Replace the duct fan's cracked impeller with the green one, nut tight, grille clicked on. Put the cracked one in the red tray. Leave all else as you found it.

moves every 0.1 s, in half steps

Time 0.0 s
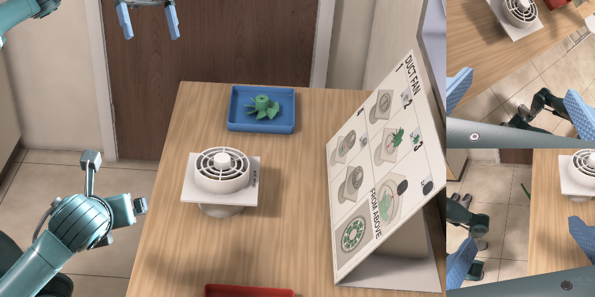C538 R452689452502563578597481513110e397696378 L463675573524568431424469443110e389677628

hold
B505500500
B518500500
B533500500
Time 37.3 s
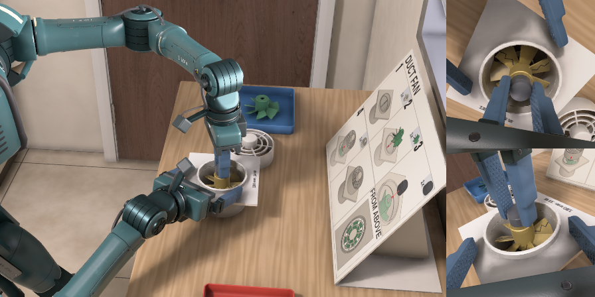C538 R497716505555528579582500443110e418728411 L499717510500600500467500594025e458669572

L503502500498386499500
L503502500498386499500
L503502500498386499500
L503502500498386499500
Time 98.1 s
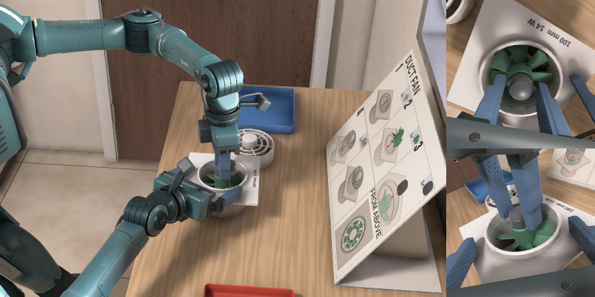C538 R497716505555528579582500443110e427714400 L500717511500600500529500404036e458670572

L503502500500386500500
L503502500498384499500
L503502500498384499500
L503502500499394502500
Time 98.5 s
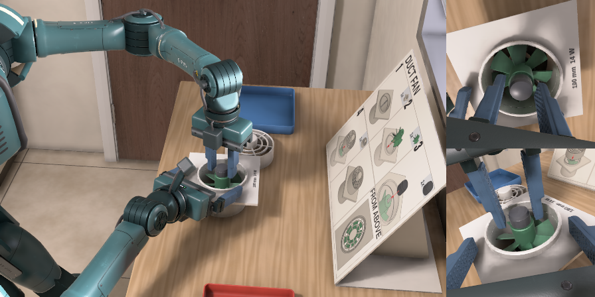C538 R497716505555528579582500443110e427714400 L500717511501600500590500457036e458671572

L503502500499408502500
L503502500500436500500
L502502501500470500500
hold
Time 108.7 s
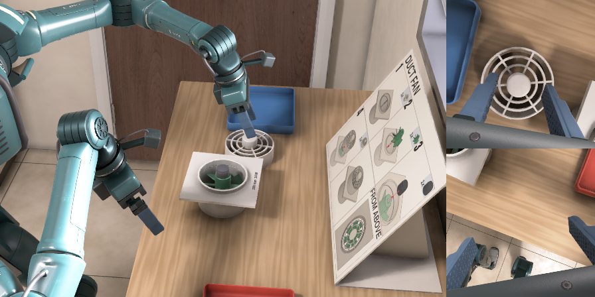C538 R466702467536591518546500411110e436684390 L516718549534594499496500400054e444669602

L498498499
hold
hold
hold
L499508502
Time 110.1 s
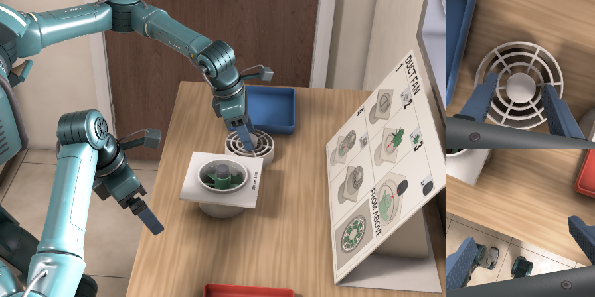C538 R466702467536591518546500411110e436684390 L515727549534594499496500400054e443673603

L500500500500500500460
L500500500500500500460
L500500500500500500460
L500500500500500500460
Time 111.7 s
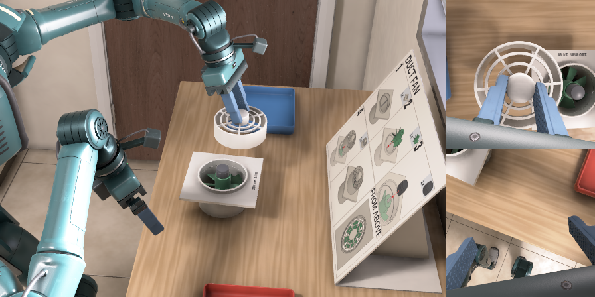C538 R466702467536591518546500411110e436684390 L509700531531594487460500408031e446663598

L458498395500532500500e526488457
L460500402498530499500
L468500422500526500500
L479502448500518500500
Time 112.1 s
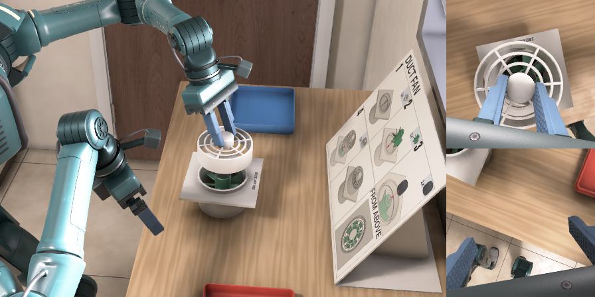C538 R466702467536591518546500411110e436684390 L501700513528594481442501418031e451662590

L488500472
L494500488499504502500
L498500496
L501500498500500500500
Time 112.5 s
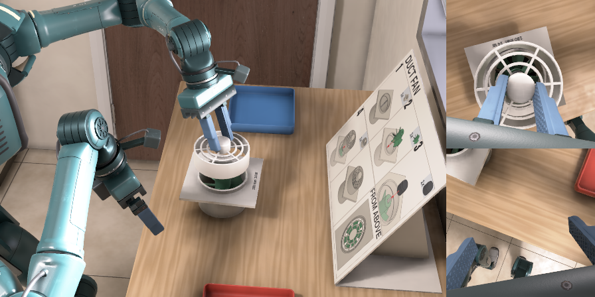C538 R466702467536591518546500411110e436684390 L500700510527594480440500420031e453662588

hold
hold
hold
L500510500
L501522498
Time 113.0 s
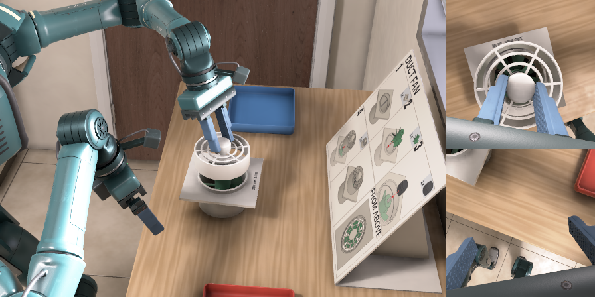C538 R466702467536591518546500411110e436684390 L500701510528594480440500420031e453662587

L502534497
L502538497
L501532498
L500520500
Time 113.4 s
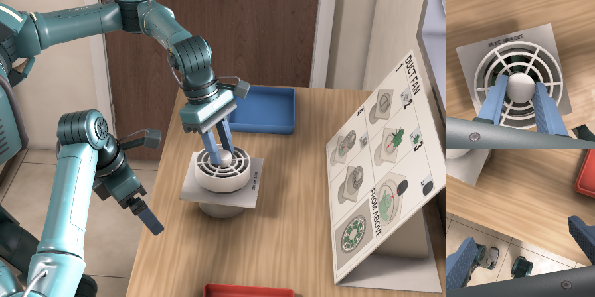C538 R466702467536591518546500411110e436684390 L500708509528594480440500420031e453665587

L500516500
L500518500
L500516500
L500520500
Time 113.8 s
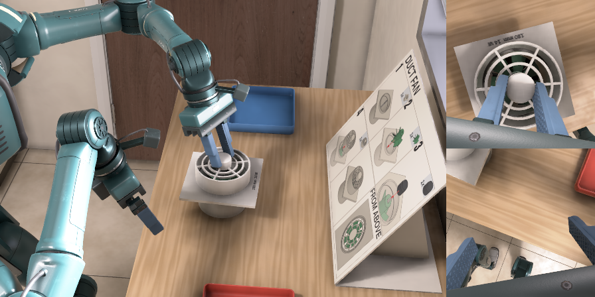C538 R466702467536591518546500411110e436684390 L500710510528594479440500420031e453667588

L500526500
L500532500
hold
hold
L500522500
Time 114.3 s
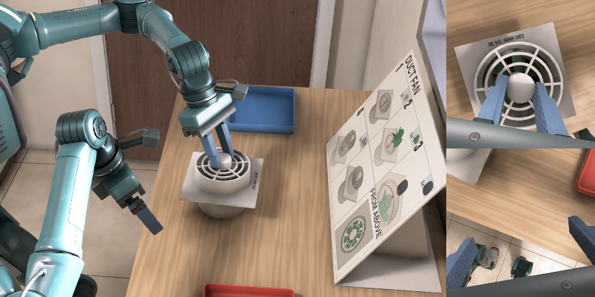C538 R465702467537591518546500411110e436684390 L500710510529593479440500420031e452667588

L500514500
L500506500
L500498500
hold
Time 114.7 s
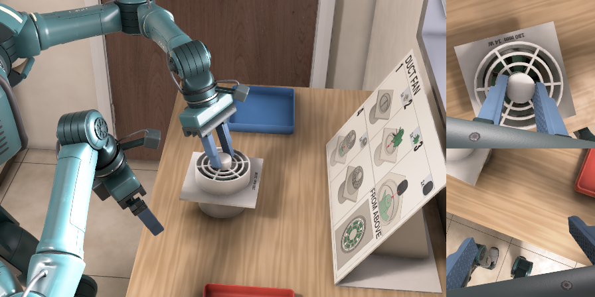C538 R466702467536591518546500411110e436684390 L500710510528594480440501420031e453667588

hold
hold
L498498499500500500529
hold
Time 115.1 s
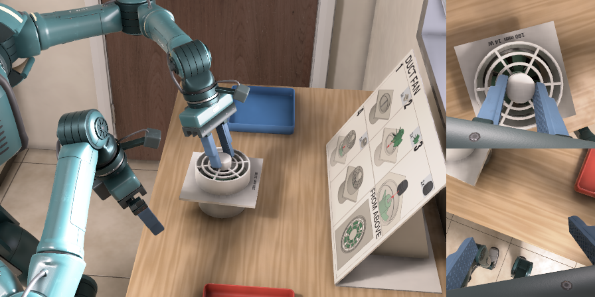C538 R466702467536591518546500411110e436684390 L500710510528594480440501420037e453667588

hold
hold
hold
L500500500
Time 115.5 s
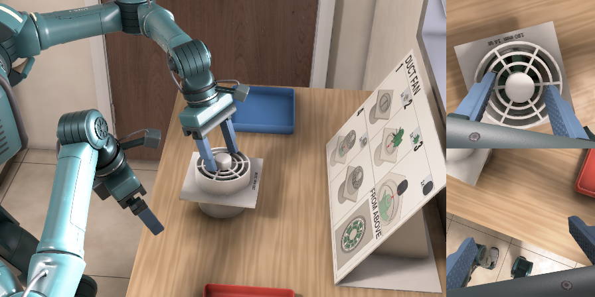C538 R466702467536591518546500411110e436684390 L500710510528594480440500420060e453667588

L500494500
L500482500
L499464504
L496444509500498500500
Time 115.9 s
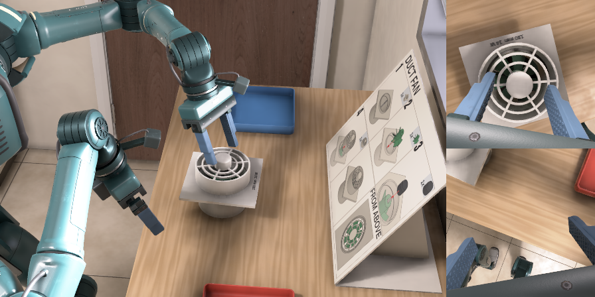C538 R466702467536591518546500411110e436684390 L500704510528594480440500420060e453665588

L489436522499490502500
L481444536500478503500
L476454550502468504500
L472462556504464505500
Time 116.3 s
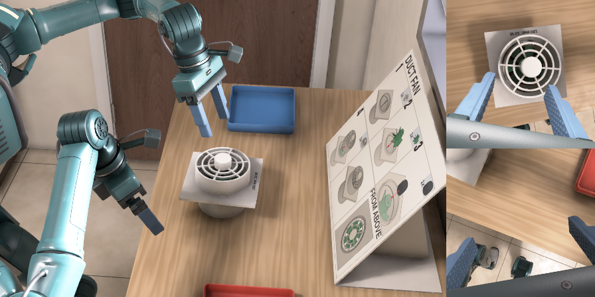C538 R466702467536591518546500411110e436684390 L496693518529595485455500411060e450659592

L472466556502466504500
L474468550502470504500
L478476541502474504500
L487484528500484503500
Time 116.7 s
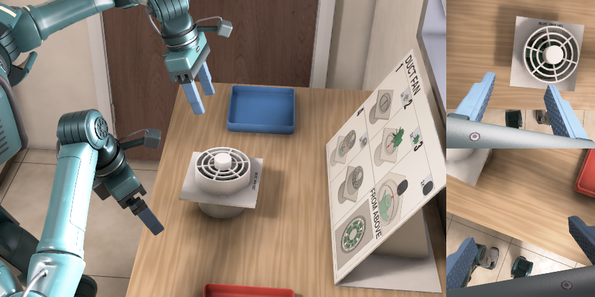C538 R466702467536591518546500411110e436684390 L491687528529595492475500403060e446655597

L494492515500492503500
L498496506502496501500
hold
hold
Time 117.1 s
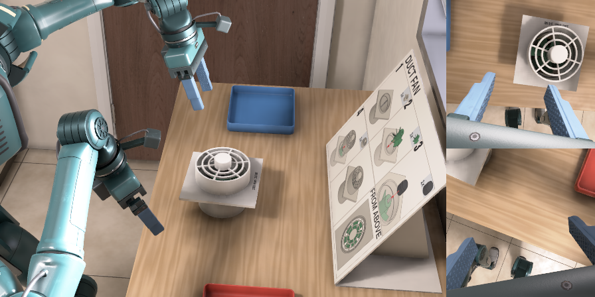C538 R466702467536591518546500411110e436684390 L490686529529596494477500403060e445655598

hold
hold
hold
hold
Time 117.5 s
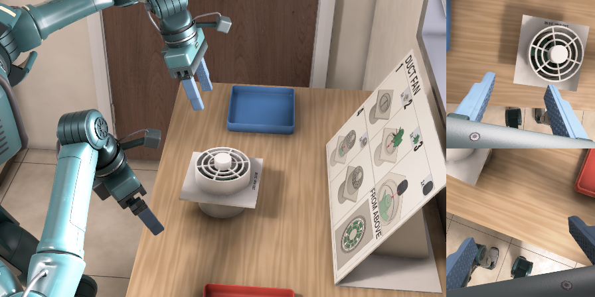C538 R466702467536591518546500411110e436684390 L490686529529596494477500403060e445655598

hold
hold
hold
hold
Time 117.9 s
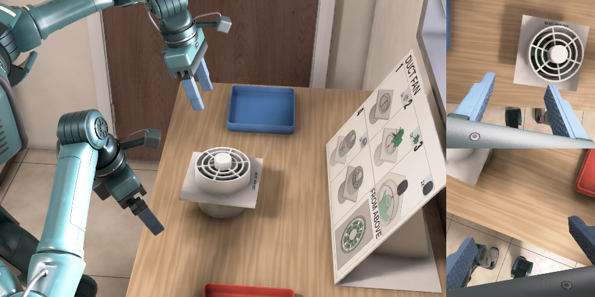C538 R466702467536591518546500411110e436684390 L490686529529596494477500403060e445655598

done
